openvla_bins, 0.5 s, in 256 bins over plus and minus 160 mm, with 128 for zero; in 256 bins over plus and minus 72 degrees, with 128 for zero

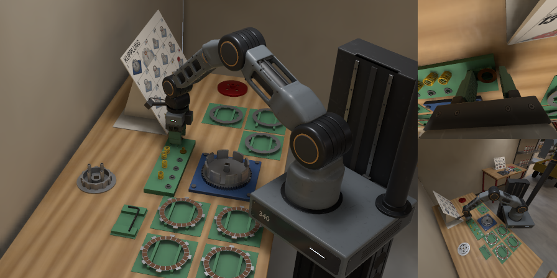R -101 -10 1882, -3 83 56, 21 -54 81, 45. Base. Camera 1088, 4 -83 -56

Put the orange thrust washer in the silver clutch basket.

128 128 128 128 128 128 78 128 128 128
